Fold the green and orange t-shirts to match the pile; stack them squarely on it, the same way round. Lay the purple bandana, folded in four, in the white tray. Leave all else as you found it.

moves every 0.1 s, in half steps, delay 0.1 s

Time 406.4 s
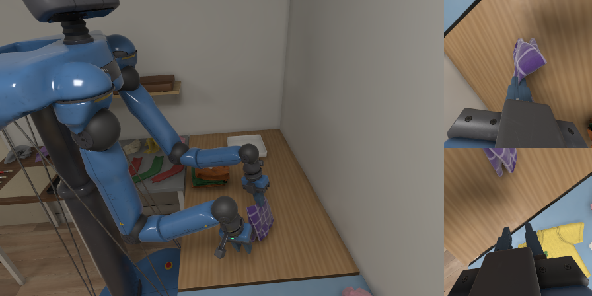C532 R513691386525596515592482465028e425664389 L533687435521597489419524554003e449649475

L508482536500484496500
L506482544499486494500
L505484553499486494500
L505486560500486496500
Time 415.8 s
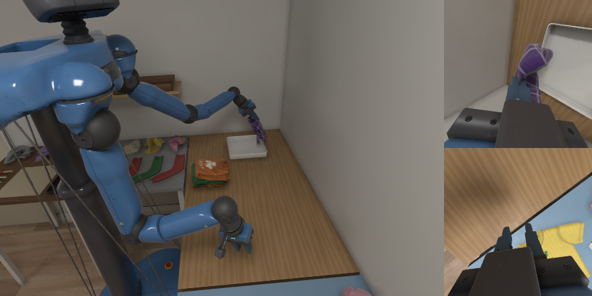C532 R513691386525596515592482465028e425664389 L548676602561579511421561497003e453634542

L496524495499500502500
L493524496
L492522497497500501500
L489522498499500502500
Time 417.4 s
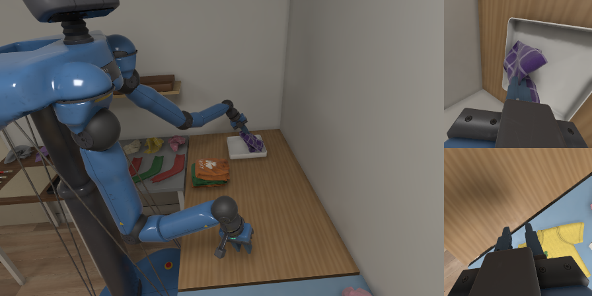C532 R513691386525596515592482465028e425664389 L532699601552585508415552496003e445642539

L471534501500500507500
L471536501499500509500
L472536499499498509500
L474534500500498507500
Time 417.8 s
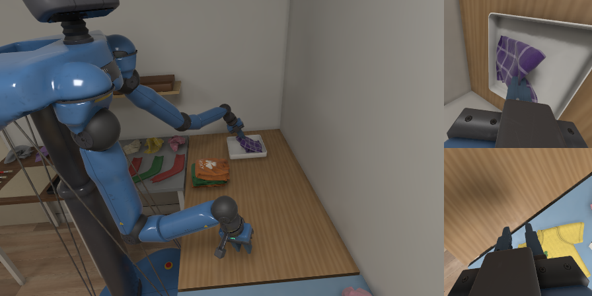C532 R513691386525596515592482465028e425664389 L525707600547588507412547495003e443643539

L477534499500500507500
L479532499
L484526499500500504500
L484526499
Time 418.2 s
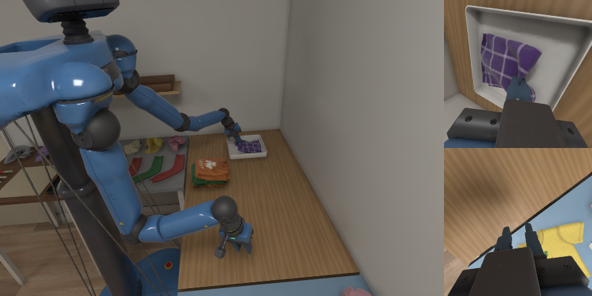C532 R513691386525596515592482465028e425664389 L521714600543590507410544495003e443643539

L486522500501500503500
L487522499
L490520501499500502500
L493512500499500502500
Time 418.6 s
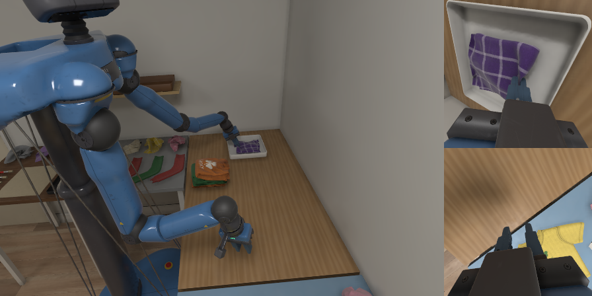C532 R513691386525596515592482465028e425664389 L518719600541591507409542495003e442643539

hold
hold
hold
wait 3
L503500499
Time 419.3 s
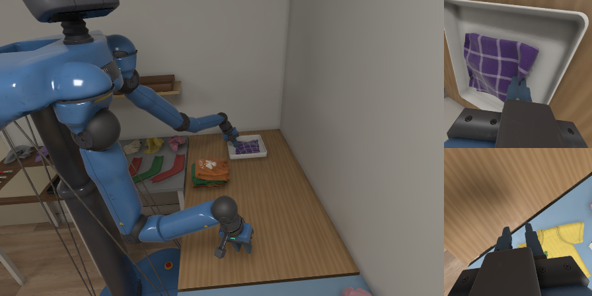C532 R513691386525596515592482465028e425664389 L517721600541591507409541495003e442643540

hold
L500498500
hold
hold
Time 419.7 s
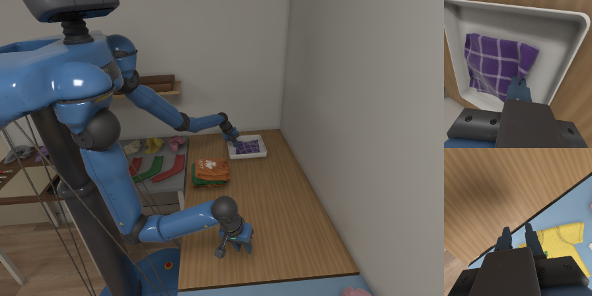C532 R513691386525596515592482465028e425664389 L517721600541591507409541495003e442643540

L501490503507500507500
L504480505515500514500
L507476504516500515500
L507476504515502517500
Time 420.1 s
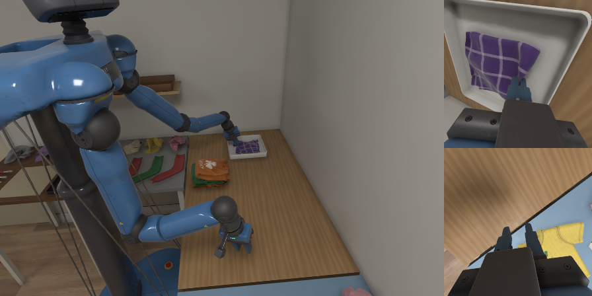C532 R513691386525596515592482465028e425664389 L518717601533593514406534498003e444643537

L507478507515502517500
L507476507516502515500
L506476506516500515500
L504476505518500516500
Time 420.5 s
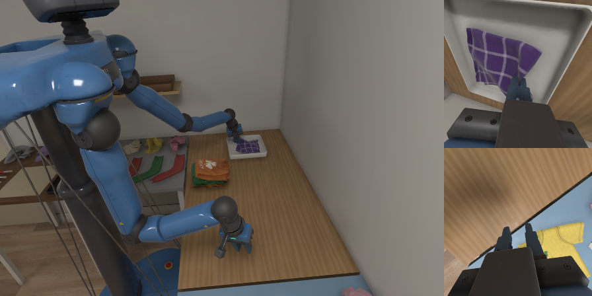C532 R513691386525596515592482465028e425664389 L519713602523594524403523503003e447642536

L506474506518502516500
L506476506515502514500
L505486503509500508500
hold
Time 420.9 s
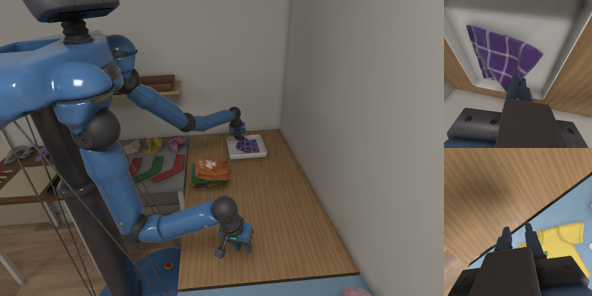C532 R513691386525596515592482465028e425664389 L521708603514593535401512506003e450641534

hold
hold
hold
L496508495
L493518493
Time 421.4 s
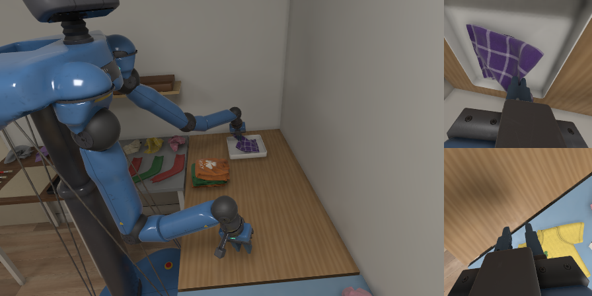C532 R513691386525596515592482465028e425664389 L521708603513592536401512505003e451641533

L493522493498502499500
L494520494
L493520493498500499500
L494520491498500499500
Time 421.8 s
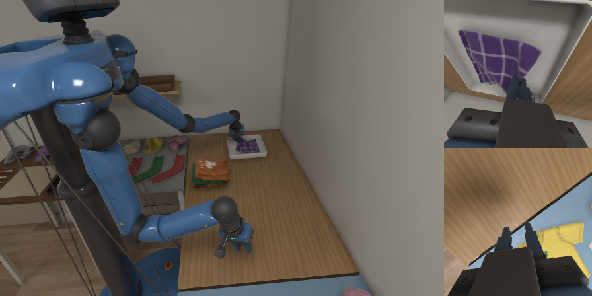C532 R513691386525596515592482465028e425664389 L519712602514593535401512506003e450642533

L494520491497500498500
L494518491495498497500
L494518494496498495500
L494518494496498495500
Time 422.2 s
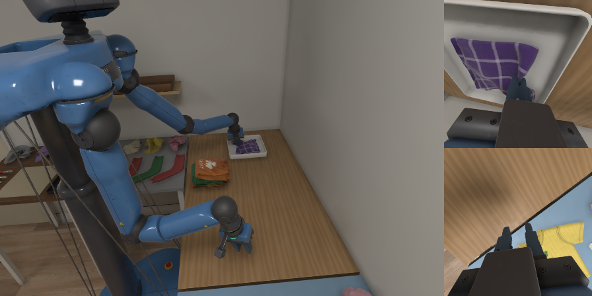C532 R513691386525596515592482465028e425664389 L518717600515593533401514505003e448643532

L495518492495498497500
L495516492495498497500
L498508496
hold
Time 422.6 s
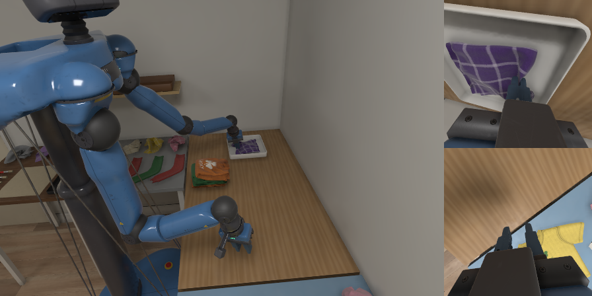C532 R513691386525596515592482465028e425664389 L517721599518594530402518503003e447644532

hold
hold
L497500498500500500510
L494500498500500500511
L493500500
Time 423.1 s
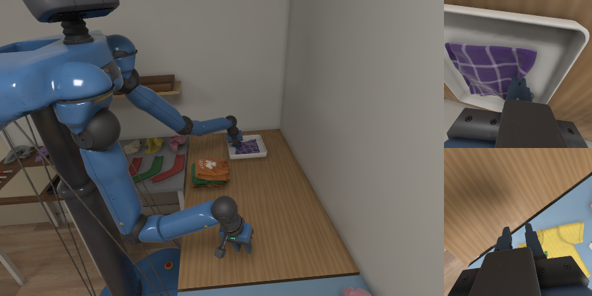C532 R513691386525596515592482465028e425664389 L517721598518594529402518503003e447645532

L494498501500500500518
L496498500
L496498500500500500507
L496498500
